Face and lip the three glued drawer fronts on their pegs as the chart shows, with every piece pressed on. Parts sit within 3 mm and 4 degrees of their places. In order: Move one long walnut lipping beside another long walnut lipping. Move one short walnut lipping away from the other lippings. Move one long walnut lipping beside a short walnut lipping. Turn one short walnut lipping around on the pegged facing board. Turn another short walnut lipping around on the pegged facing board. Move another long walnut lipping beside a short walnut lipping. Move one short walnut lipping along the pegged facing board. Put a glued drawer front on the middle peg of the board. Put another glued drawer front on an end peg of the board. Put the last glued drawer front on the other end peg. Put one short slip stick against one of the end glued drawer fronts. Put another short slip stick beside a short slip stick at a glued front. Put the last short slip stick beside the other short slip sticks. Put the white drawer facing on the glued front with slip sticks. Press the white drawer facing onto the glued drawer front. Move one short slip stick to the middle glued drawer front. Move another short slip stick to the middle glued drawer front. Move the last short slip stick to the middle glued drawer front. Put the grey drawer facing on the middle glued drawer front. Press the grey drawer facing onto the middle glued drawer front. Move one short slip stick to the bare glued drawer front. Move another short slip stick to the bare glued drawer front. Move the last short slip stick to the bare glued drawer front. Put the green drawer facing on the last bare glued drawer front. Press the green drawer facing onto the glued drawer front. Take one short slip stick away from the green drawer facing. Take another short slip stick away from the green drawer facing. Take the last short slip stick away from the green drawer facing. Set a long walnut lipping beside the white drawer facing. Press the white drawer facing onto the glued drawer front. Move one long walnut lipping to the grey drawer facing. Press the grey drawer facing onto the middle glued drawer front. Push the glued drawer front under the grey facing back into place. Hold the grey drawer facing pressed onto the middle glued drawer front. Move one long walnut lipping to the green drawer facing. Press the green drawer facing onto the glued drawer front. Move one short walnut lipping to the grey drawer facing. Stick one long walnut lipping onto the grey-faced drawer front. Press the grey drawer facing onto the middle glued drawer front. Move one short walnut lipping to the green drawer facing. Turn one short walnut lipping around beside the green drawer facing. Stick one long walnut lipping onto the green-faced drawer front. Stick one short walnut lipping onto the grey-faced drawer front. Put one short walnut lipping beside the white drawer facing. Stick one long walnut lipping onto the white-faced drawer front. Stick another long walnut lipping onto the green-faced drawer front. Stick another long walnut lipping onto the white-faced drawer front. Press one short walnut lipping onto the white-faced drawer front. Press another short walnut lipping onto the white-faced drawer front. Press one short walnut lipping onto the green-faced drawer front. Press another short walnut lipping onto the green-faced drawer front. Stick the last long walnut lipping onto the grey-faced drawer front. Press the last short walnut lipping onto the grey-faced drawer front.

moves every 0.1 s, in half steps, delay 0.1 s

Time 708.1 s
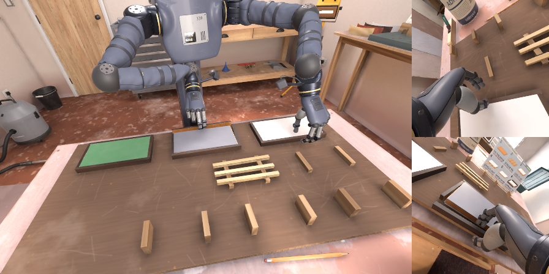C539 R488611408502599486514485402031t515524624i524570625m506569623r490540565l478539559e415554400 L576603375492598519462480590031t515476624i524430626m506430625r490460566l478461560e595530462

R499498507493500499500m500510504
R499494503488500499500i500499500
R500492500486500498500
R500494500486500498500m501502501
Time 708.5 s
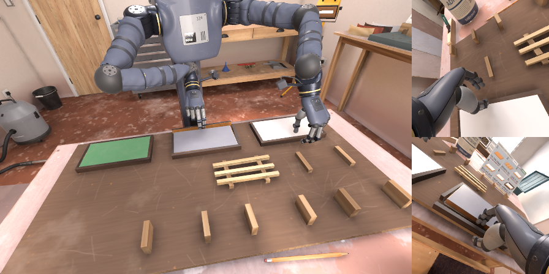C539 R488609409503598479514479403035t515524624i524570625m506577627r490540566l479539559e416555400 L576603375492598519462480590031t515476624i524430626m506430625r490460566l478461560e595531462

R501498502488500497500m501496499
R502502499488500499500m500492498
R501504497488500499500m500493498
R501504497488500499500m500495499e512498497
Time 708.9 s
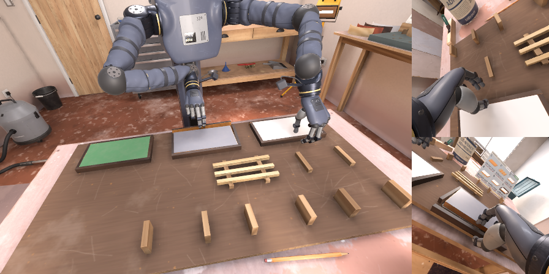C539 R488609408504595470514469406033t515524624i524570625m507573626r490540566l479539559e418557400 L576603375492598519462480590031t515476624i524430626m506430625r490460566l478461560e595530462

R501504497490500498500
R504502498490500498500m500499500
R502504499488500499500
R501504497488500499500
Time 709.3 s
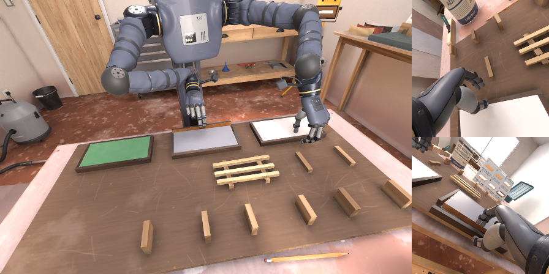C539 R488609408506592462513462409032t515524624i524570625m507570625r490540566l479539559e421557400 L576603375492598519462480590031t515476624i524430626m506430625r490460566l478461560e595531462

R501504493490500498500
R503504488
R504504485
R501502484
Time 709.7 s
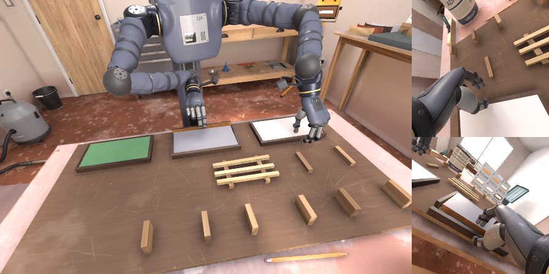C539 R489609406507590457513457411032t515524624i524570625m507570626r490540566l479539559e422558400 L576603375492598519462480590031t515476624i524430626m506430625r490460566l478461560e595531462

R501504484
R501504484
R501504488
hold
